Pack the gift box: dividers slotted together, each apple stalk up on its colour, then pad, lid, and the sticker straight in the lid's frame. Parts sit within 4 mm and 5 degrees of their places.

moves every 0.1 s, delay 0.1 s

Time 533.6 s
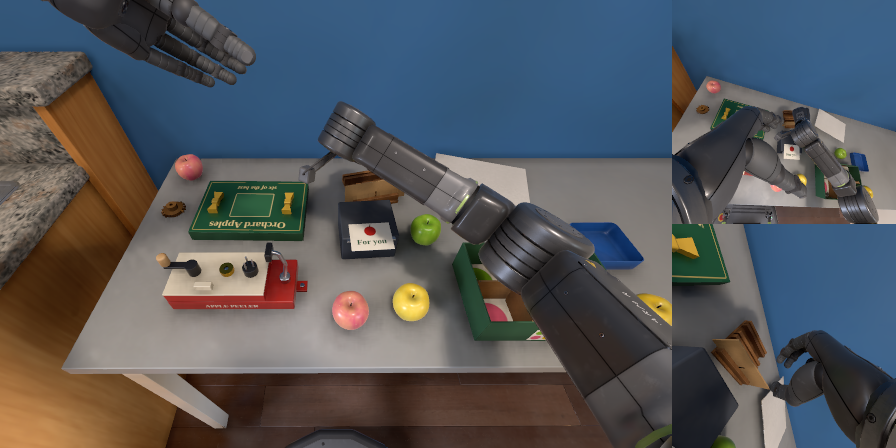C548 R519607392558578521469498595030t515524624i524570626m507569625r490540566l479539560e563577309 L476528334581559503529465411096t515512623i521394624m504394625r487393622l472396602e393548294 E500546

R497532503
R502519499
R502508499
hold
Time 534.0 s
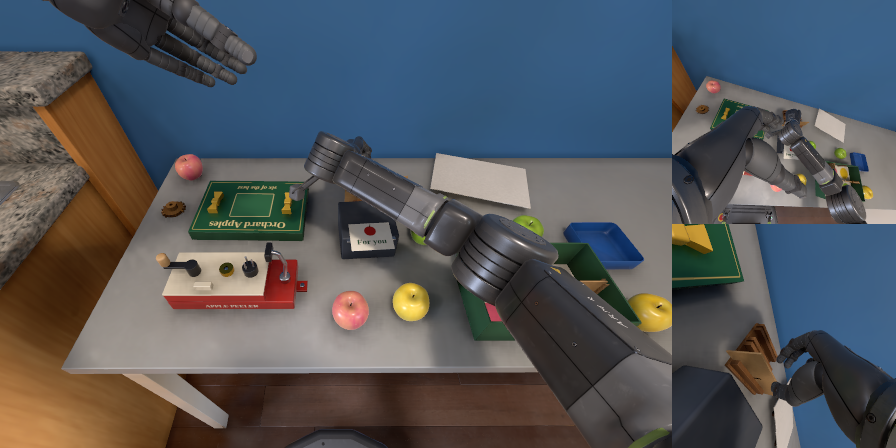C548 R517618394561576521472497596030t515524624i524570626m507569625r490540566l479539560e554581308 L476528334581559503529465411096t515512623i521394624m504394625r487393622l472396602e393548294 E500546

hold
hold
hold
hold
R503499498
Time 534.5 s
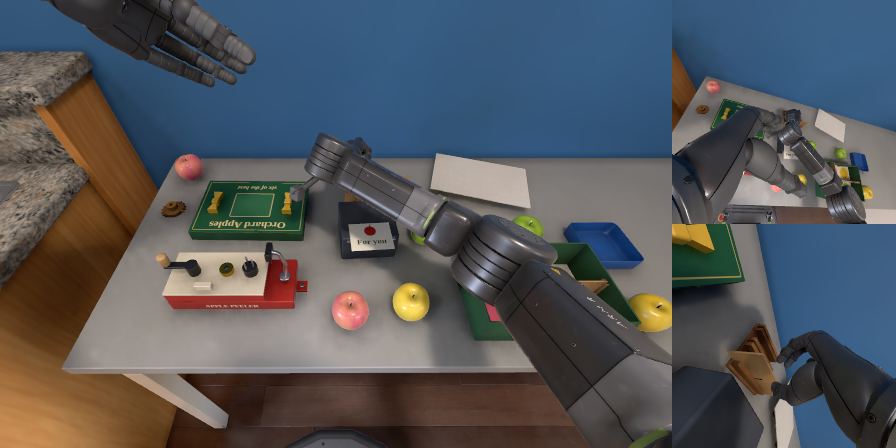C548 R517618394561576520472497596030t515524624i524570626m507569625r490540566l479539560e554581308 L476528334581559503529465411096t515512623i521394624m504394625r487393622l472396602e393548294 E500546

hold
R503499499
hold
hold
